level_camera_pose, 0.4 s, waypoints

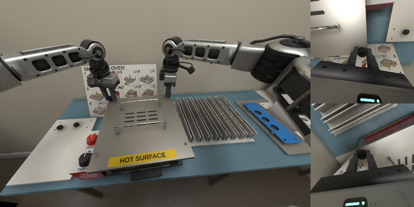R 64 309 422, 0 100 0, -8 0 -100, 25. L -212 311 384, 0 100 0, -98 0 18, 27. Base. Head -8 42. Camera 1348, 0 67 74, 100 0 0
R516577355500600500492500400025 L447578346500600500402500518027 B500500500 E500500

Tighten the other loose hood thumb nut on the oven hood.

R517577355500600500415499447000 L447578346500600500454500589000 B499500500 E500499
